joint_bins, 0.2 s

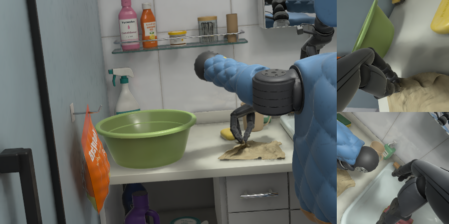R joints 121 14 -80 111 -103 101 -86, 463 9 255, 0 0 -100, 100 0 0, 96, tips 17 -13 122, 29 106 123, 6 107 125, -18 107 121. L joints 108 23 -113 93 84 -115 135, 513 239 47, -30 19 -93, -27 -96 -11, 0, tips 16 -36 124, 24 -50 125, 6 -49 126, -13 -48 121. Torso joints 265. Camera -1225 650 567, 97 -10 -22, -12 -99 -8

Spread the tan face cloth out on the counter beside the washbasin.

127 128 128 128 128 128 128 255 128 128 128 128 128 128 128 128 128 128 128 128 130 117 116 93 160 129 128 0 128 128 128 128 128 128 128 128 128 128 128 128 129
